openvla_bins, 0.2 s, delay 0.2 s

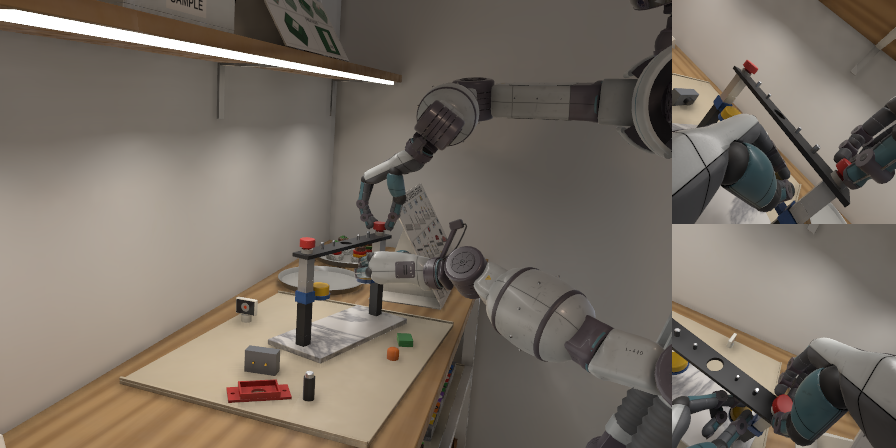R 101 -6 1447, -5 98 17, -85 -13 50, 22, tips 21 36 153, 34 79 154, 9 80 154. L 76 92 1423, -36 8 93, 93 -1 36, 0, tips 22 -46 153, 24 -71 155, 8 -54 93. Base. Camera 1327, 5 -98 -19

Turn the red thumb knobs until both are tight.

128 128 128 127 147 132 16 128 124 129 128 129 128 128 130 129 128 128 128 128 128 128 0 128 128 128 128 128 128 128 128 128 128 128 128
